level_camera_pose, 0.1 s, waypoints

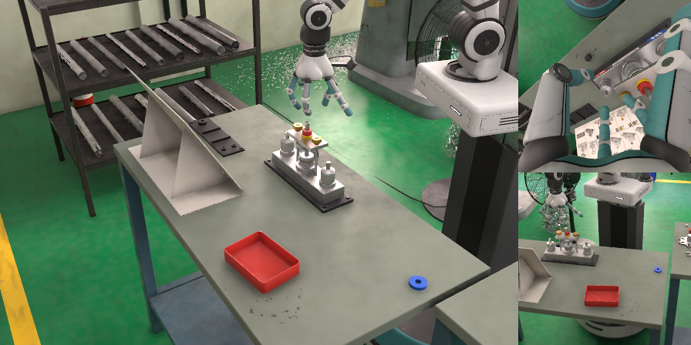R 129 658 1378, 0 100 1, -86 0 -50, 62, tips 0 -39 147, 112 -36 130, 23 31 146, -23 31 147, -113 -37 129. Base. Camera 857, -2 54 84, 100 3 0
R532665594500600501414500450062t500500500i500500500m500500500r500500500l500500500 B500500500

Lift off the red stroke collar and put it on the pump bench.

R528659579500600500414500449062i501500499l500501500 B500501500
